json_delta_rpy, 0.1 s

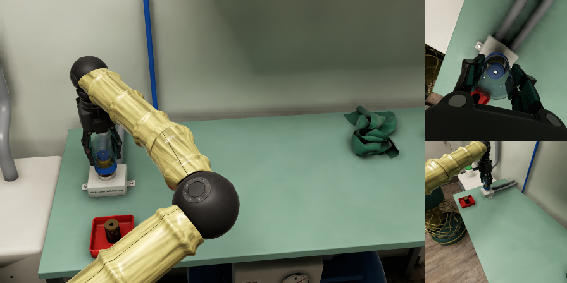R 700 -2 1022, 0 0 -100, 81 -59 0, 54. Camera -5 -762 1824, 68 41 -61, 52 -86 0

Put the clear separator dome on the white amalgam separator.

{"arm": {"position": {"x": 0.0, "y": 0.3, "z": -5.3}, "rotation": {"roll": -0.2, "pitch": 0.1, "yaw": 0.0}, "grip": 0.39}}
